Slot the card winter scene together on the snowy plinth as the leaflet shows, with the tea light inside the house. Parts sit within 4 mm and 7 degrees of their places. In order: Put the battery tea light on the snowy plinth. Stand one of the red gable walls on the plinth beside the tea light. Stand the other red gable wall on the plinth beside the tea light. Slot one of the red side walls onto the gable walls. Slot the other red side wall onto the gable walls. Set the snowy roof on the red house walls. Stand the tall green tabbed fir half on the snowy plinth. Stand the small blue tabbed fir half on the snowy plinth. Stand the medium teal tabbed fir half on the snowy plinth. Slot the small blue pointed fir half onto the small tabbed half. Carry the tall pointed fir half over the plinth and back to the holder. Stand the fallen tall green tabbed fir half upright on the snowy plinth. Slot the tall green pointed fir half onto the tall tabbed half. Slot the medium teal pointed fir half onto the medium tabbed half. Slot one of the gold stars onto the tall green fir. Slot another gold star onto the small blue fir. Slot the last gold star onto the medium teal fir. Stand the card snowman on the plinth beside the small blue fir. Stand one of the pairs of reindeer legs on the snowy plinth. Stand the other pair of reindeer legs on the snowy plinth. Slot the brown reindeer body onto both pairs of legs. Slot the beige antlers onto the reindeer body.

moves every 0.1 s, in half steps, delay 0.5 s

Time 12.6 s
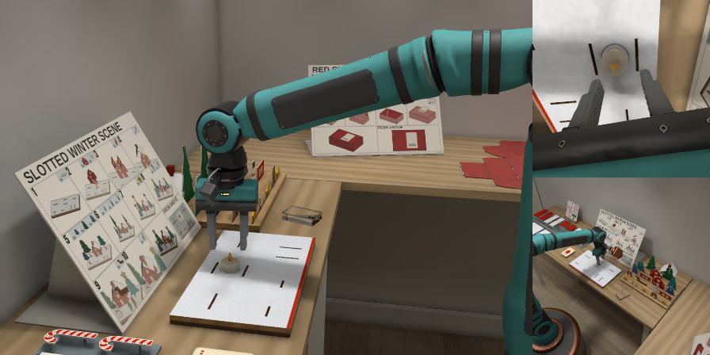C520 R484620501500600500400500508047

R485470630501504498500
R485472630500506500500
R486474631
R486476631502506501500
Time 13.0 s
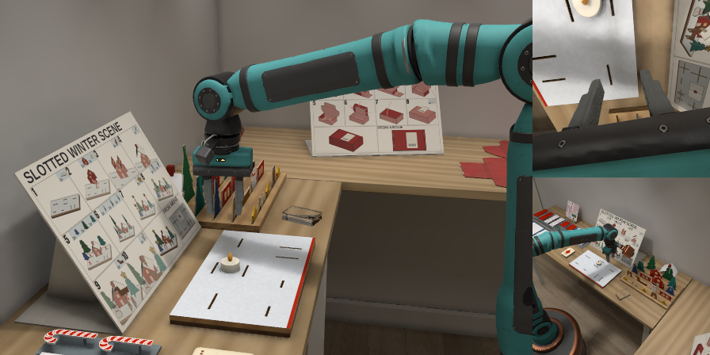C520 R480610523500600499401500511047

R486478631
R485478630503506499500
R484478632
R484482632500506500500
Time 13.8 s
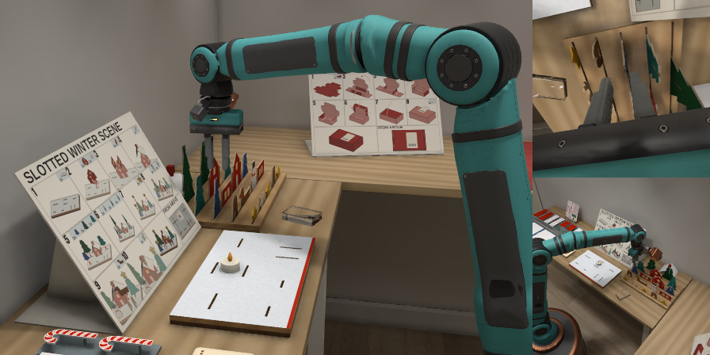C520 R475601564500600499401500516023

R495514552
hold
R500500504
hold
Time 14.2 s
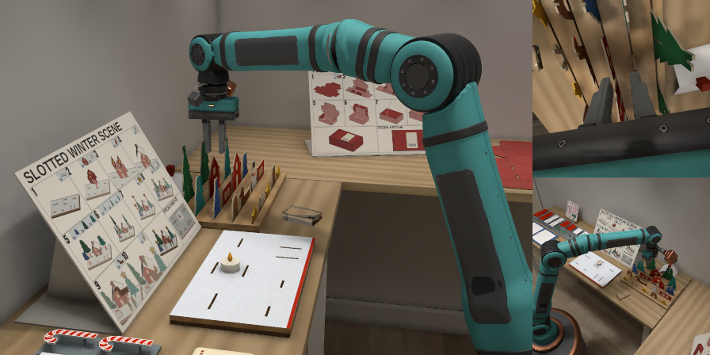C520 R471599589500600499402500519023

hold
hold
hold
R500496496
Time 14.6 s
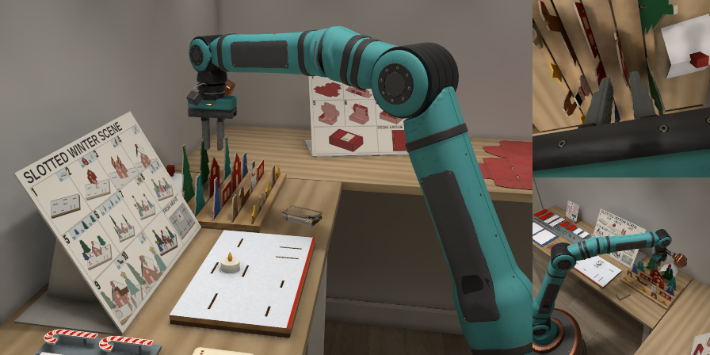C520 R469601601500600500402500520023

R501496494
hold
R500496496
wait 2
R499516497
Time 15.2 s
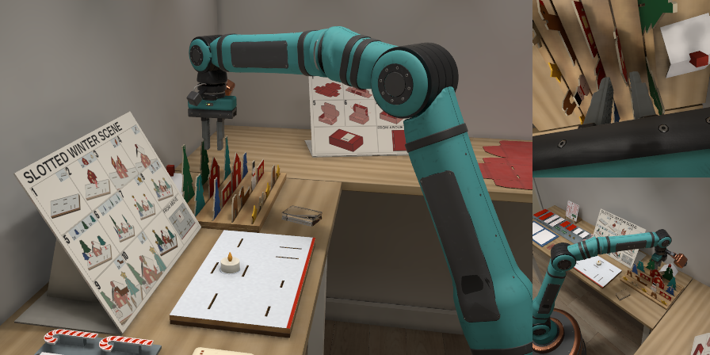C520 R469601601500600500402500520023

R499534497
R499554497
R499560497
R501558498
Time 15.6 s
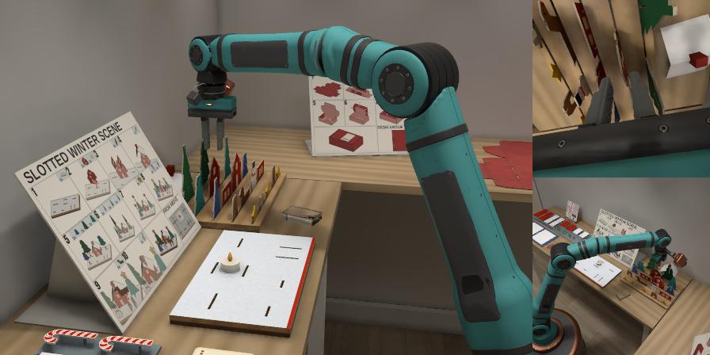C520 R469601601500600500402500520023

R501550498
R501532498
hold
hold
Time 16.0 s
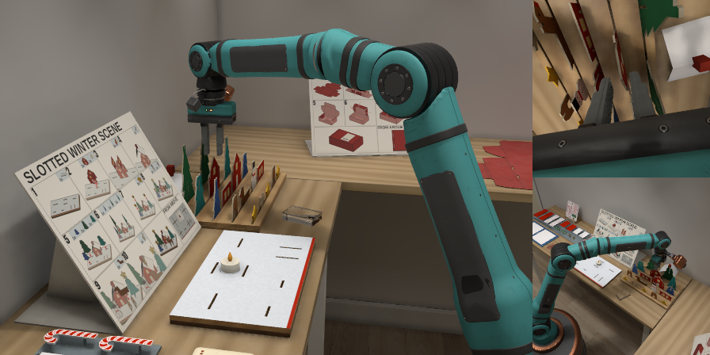C520 R469604600500600500402500520023

R502496496500500500478
hold
hold
hold
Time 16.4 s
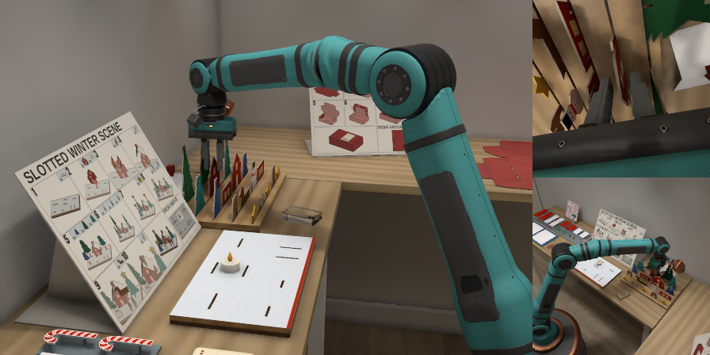C520 R469615601500600500402500520023

hold
hold
R501470498
R500440496
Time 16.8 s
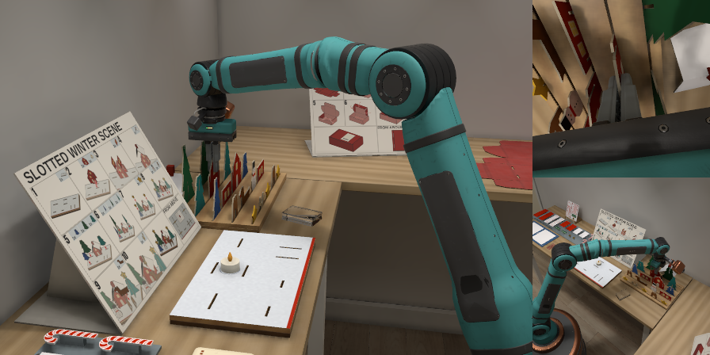C520 R469615600500600500402500520003

R499400488
R503380474
R502378449
R506388421
R508414393499500497500
R508436375
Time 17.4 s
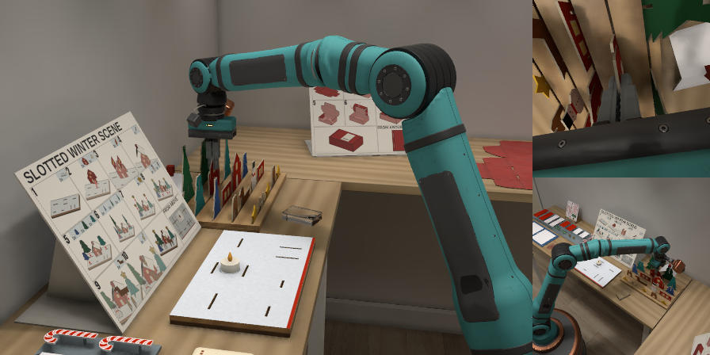C520 R469614601500600500402500520002

R509460364
R508476359
R510488355
R510498355498500499500
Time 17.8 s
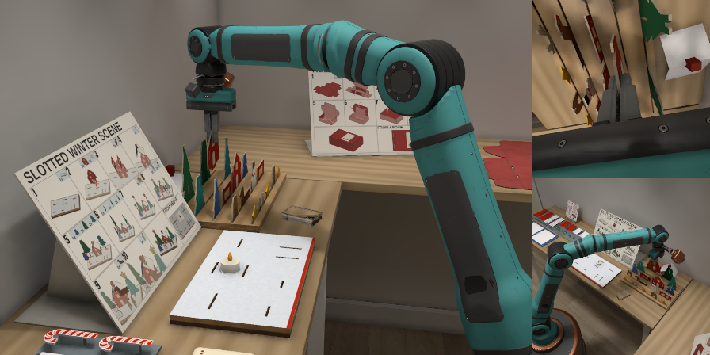C520 R469593594500600500402500520002

R510506355
R509510357499500497500
R509514357
R510516358
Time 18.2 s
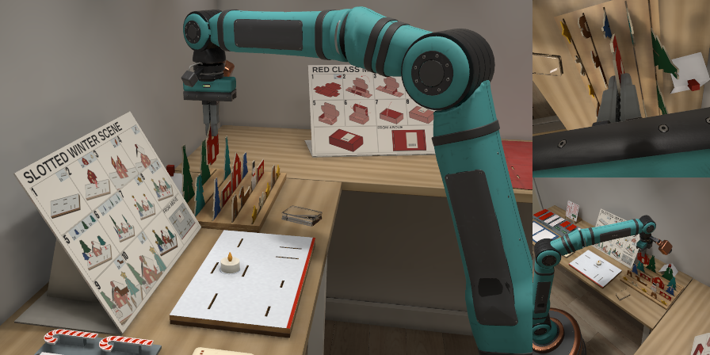C520 R471585573501600500402501520002

R510522358498500499500
R511526361
R509536364
R510544367498500499500
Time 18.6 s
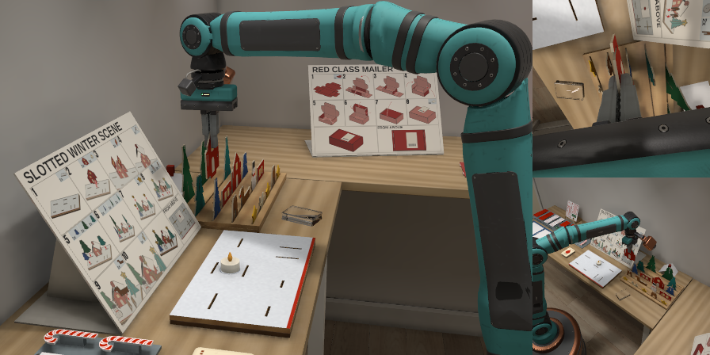C520 R472586552502600500402502520002

R508560375
R508574388
R506582417
R504580446
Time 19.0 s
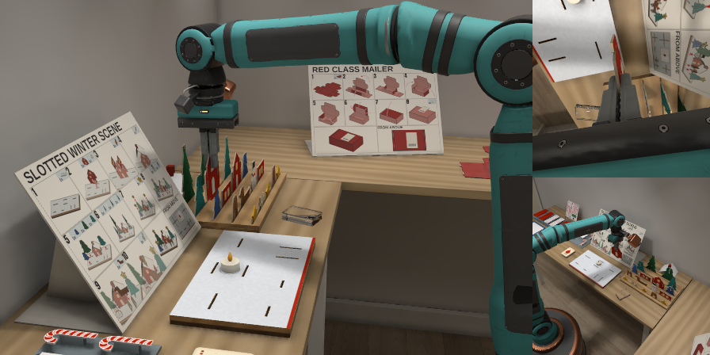C520 R474589529503600500402503520002

R503556472
R503530490
hold
hold
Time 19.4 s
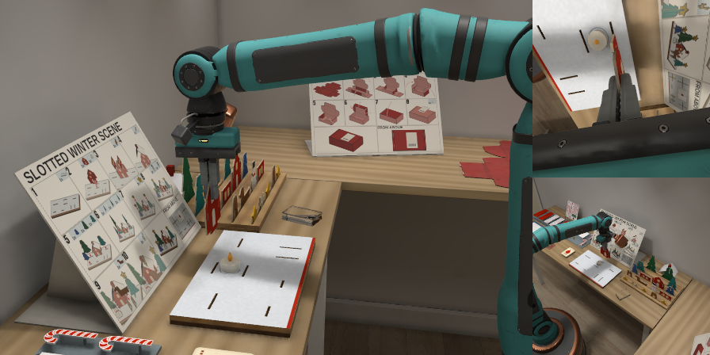C520 R476597507503600500402503520002

hold
hold
hold
hold
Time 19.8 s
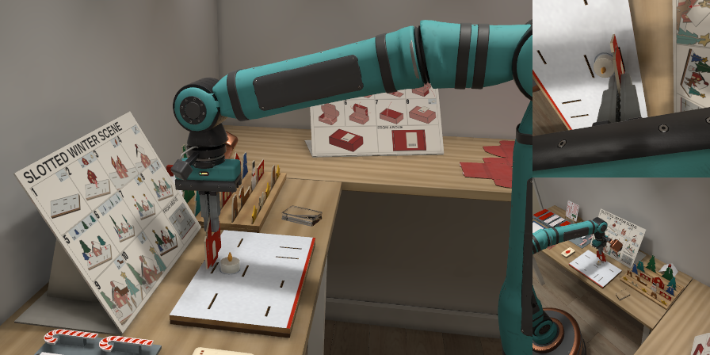C520 R476610498503600499402503520002

R502498501
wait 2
R503506499
R503512499
R503516499
R502514501
R500508500
R497502501
R495500502
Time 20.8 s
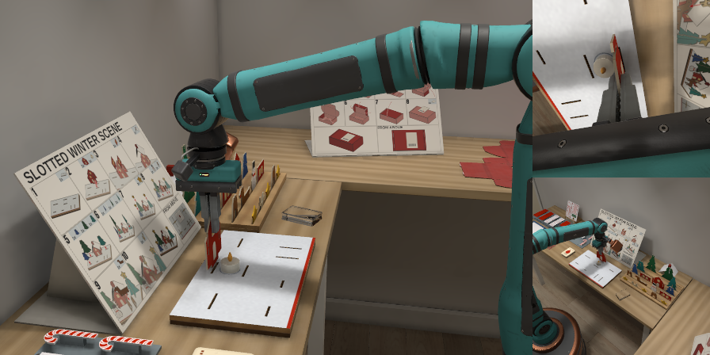C520 R477610498503600499402503520002

R495502502
R500502500501500503500
R505504498502500508500
R506508497
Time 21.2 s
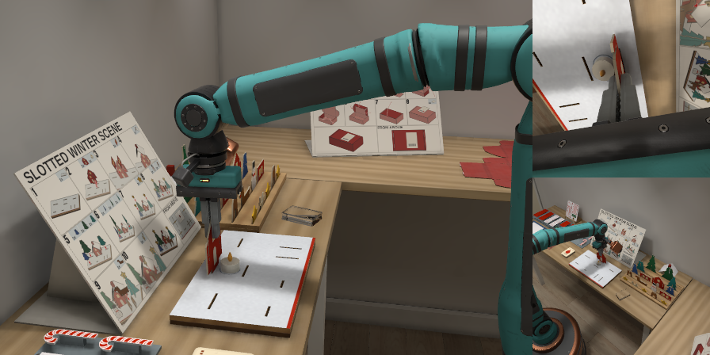C520 R477613498503600499402503520002

R505510498502500508500
R504508500
hold
hold
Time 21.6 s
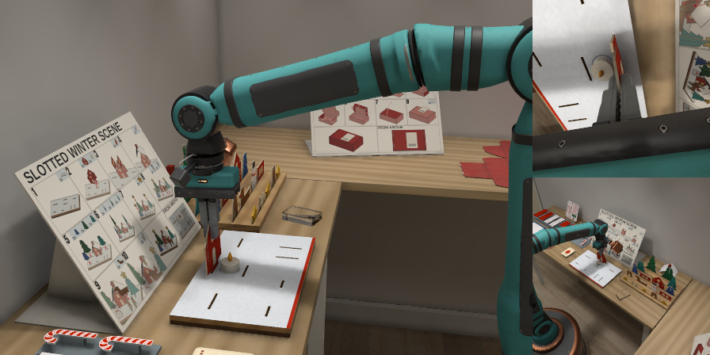C520 R476613498504600499402505520002

hold
R501498498500500500510
R501498498500500500505
hold
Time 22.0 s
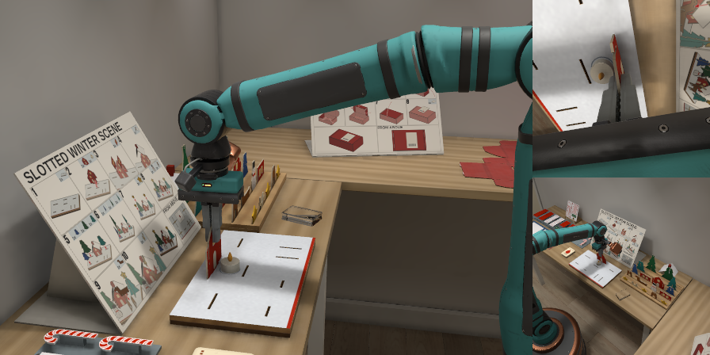C520 R477615498500600500402500520002

R503498499
hold
hold
hold
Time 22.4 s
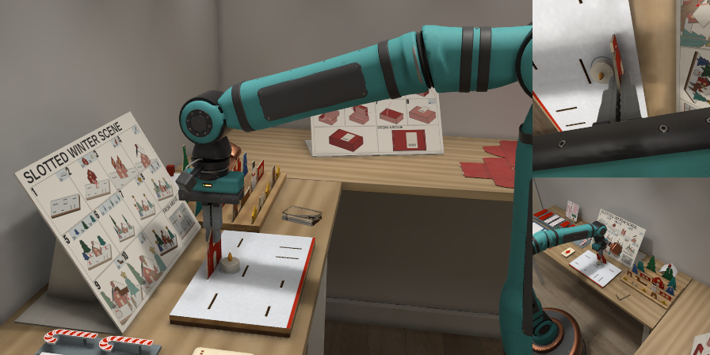C520 R477615498500600500402500520002

hold
R502472505500500500518
R502444513
R503414533
R506402556
R506408585
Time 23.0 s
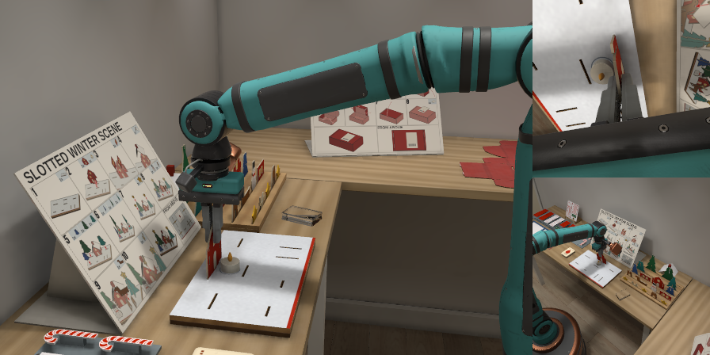C520 R477615498500600500402500520004

R509420605
R510440621
R511456628
R512470634
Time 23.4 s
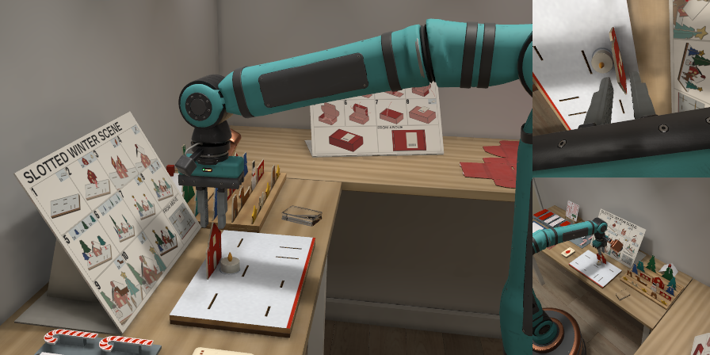C520 R477608500500600500402500520022

R511478635
R513484636
R511490635
R511494635
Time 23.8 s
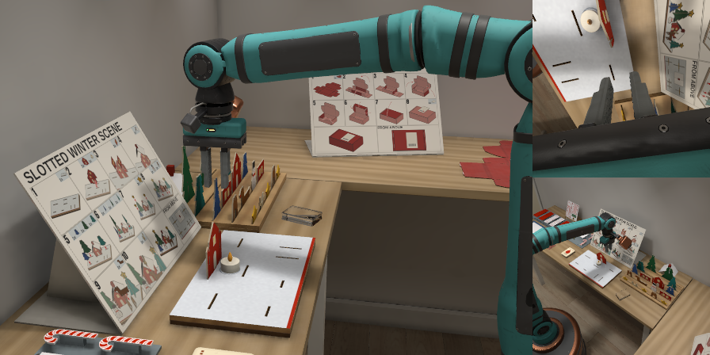C520 R478594518500600500402500520022

R511498635
R510500637
R511500635
R511500635
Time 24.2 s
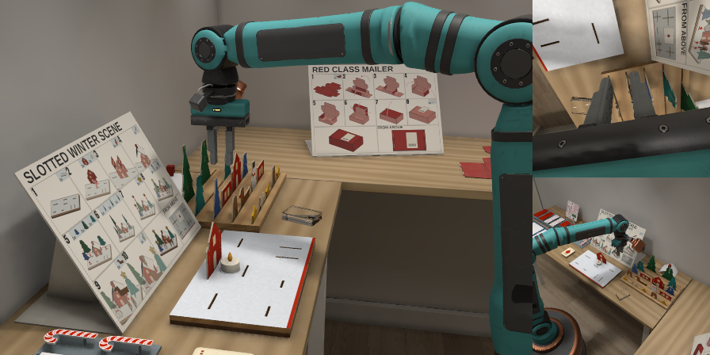C520 R479590538500600499402500520022

R511504635
R511508635
R511514635
R511522631
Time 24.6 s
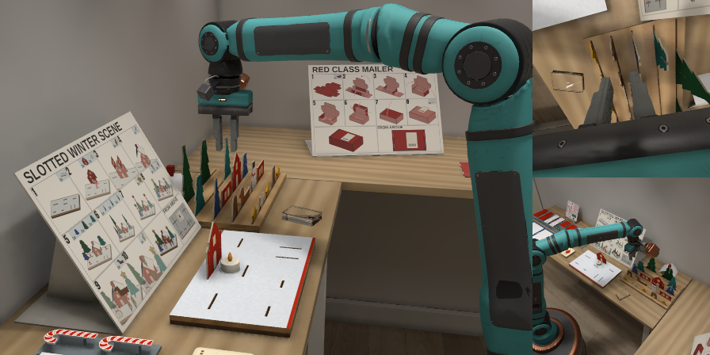C520 R480590561500600499402500520022

R510530626
R509544602
R506550574
R504540539
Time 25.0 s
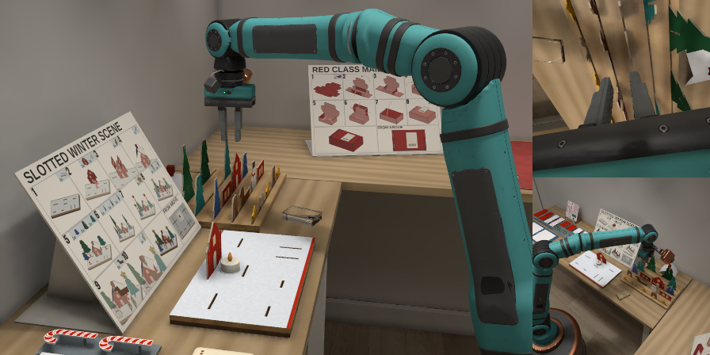C520 R481591587500600499402500520022

hold
hold
hold
hold
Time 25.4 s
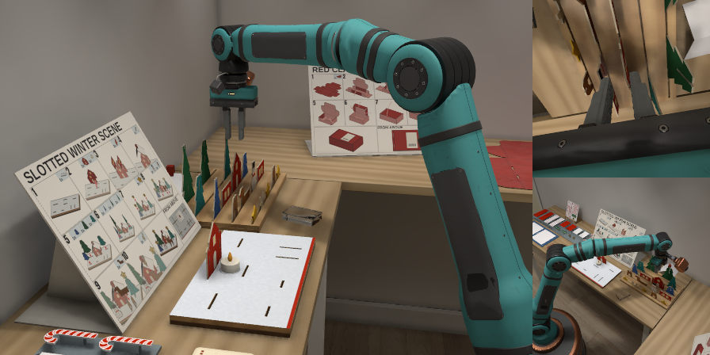C520 R482596605500600499402500520022

hold
hold
R500496496
hold
hold
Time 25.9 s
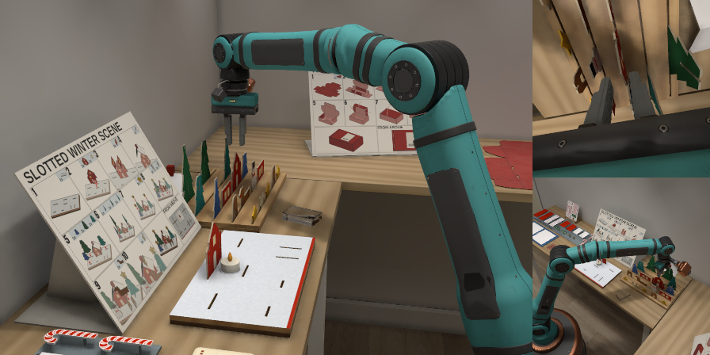C520 R483601610500600500402500520022

R497516496499500497500
R495534497498500495500
R495554497
R496560498500500496500
R502556496
R504548497
R504532497
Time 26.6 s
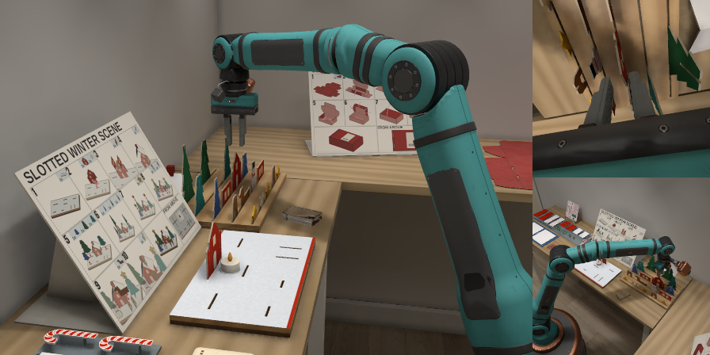C520 R483602610501600500402501520022

R501514498
hold
R499496497500500500478
hold
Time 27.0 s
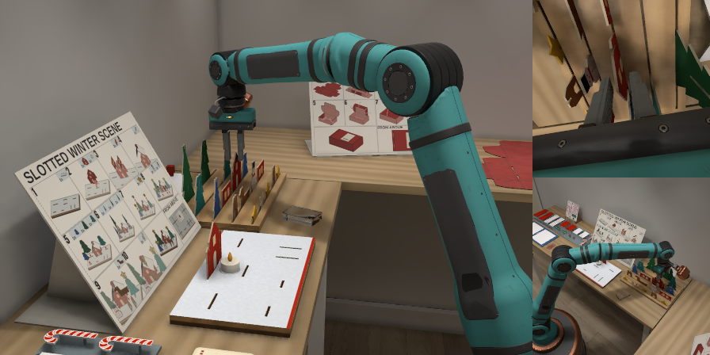C520 R482611610503600499402503520022

hold
hold
hold
hold
